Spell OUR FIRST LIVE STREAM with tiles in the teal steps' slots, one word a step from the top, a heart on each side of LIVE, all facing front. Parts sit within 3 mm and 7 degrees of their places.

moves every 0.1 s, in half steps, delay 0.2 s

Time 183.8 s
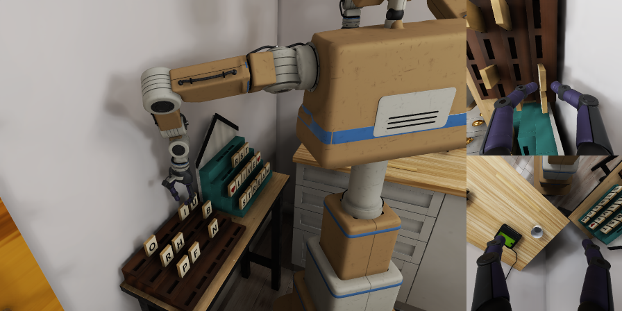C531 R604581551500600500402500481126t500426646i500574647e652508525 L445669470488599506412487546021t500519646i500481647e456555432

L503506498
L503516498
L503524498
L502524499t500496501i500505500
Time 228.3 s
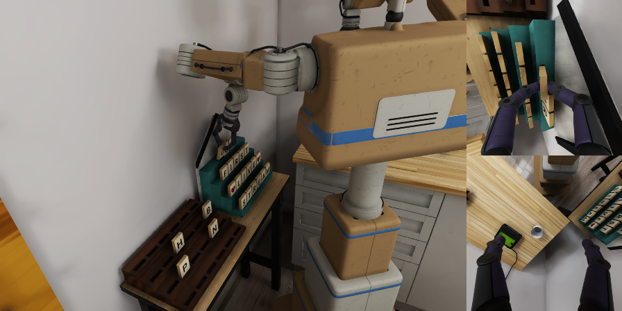C531 R604581551500600500402500481126t500426646i500574647e652508524 L482646524471595515416468544007t500511646i500488646e469551484

L502498499
L499502498
L497506499500498500500
L499506498
L503506498
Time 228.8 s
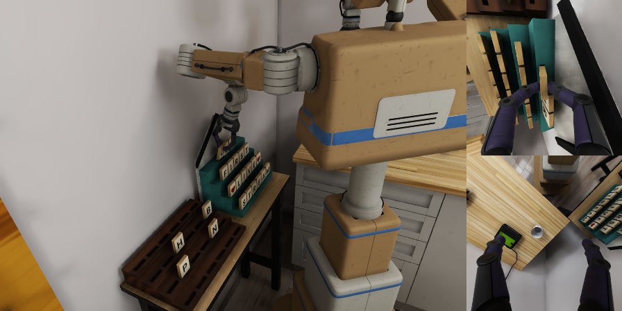C531 R604581551500600500402500481126t500426646i500574647e652508525 L481646524471595515416468543007t500511646i500488646e469551484

L505504497
L503504498502500503500
L500502500505500508500
L497502502507500512500i500516493
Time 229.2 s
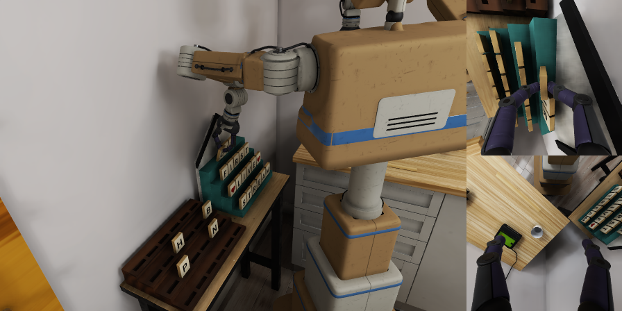C531 R604581551500600500402500481126t500426646i500574647e652508525 L481648524471595514416468543007t500511645i500488646e469552484

L495502503507500515500
L494504501507500515500
L494506501506500513500
L494506501506500510500
